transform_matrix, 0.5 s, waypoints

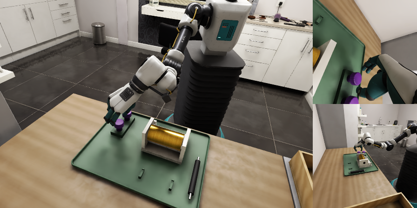R 578 -520 83, -27 -28 -92, 74 -68 0, 46, tips 15 16 124, 24 77 125, 6 77 125, -10 40 66, -22 39 60. Base. Camera 1081 -430 538, -79 7 -61, 3 100 7
matrix: 0.621 0.737 -0.265 0.578 0.681 -0.676 -0.284 -0.520 -0.388 -0.004 -0.921 0.083; gripper: 0.046; thumb: 0.015 0.016 0.124; index: 0.024 0.077 0.125; middle: 0.006 0.077 0.125; ring: -0.010 0.040 0.066; little: -0.022 0.039 0.060
base: 0.000 0.000 0.000

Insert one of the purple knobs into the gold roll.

matrix: 0.620 0.739 -0.266 0.578 0.682 -0.674 -0.283 -0.519 -0.388 -0.006 -0.921 0.060; gripper: 0.044; thumb: 0.015 0.018 0.124; little: -0.021 0.039 0.060
